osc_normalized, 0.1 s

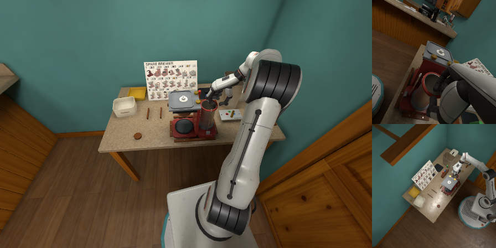R 574 -194 217, -10 7 -99, 42 91 2, 6, tips 25 47 154, 25 87 157, 9 62 101, -14 58 89, -31 56 81. Base. Camera 16 137 786, 62 -15 -77, -24 -97 0

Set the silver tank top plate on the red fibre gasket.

[-0.003, 0.000, 0.003, 0.000, 0.000, 0.000, 0.92, 0.000, 0.000, 0.000, 0.000, 0.000, 0.000, 0.000, -0.001, 0.007, 0.000, 0.001, 0.006, 0.003, -0.004, 0.007, 0.000, 0.000, 0.000]
